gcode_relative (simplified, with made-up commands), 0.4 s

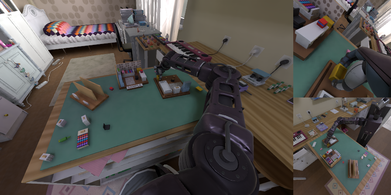R 533 -510 48, 1 2 -100, 90 -43 0, 33, tips 13 17 105, 20 62 105, 6 62 105, -9 36 47, -18 35 43. Base. Head -38 46. Camera 114 -74 464, 55 -41 -73, -62 -79 -1

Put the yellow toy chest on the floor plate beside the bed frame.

G91 G1 X-0.1 Y0.0 Z-3.9 A0.0 B0.0 C0.0 S17.6
